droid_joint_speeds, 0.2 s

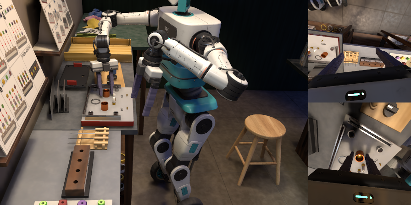R joints 84 28 -93 100 87 -76 -21, 435 -43 56, -1 17 -98, -100 -6 0, 46. L joints 71 76 -49 123 90 -103 44, 397 350 212, 21 0 -98, 0 100 0, 128. Torso joints 393. Base. Camera 746 1279 806, -35 -79 -51, -93 37 7

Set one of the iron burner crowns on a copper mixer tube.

[0.09, 0.01, 0.01, 0.03, 0.09, -0.04, 0.02, 0.64, 0.00, 0.00, 0.00, 0.00, 0.00, 0.00, 0.00, 0.00, 0.000, 0.000, 0.000, 0.00]
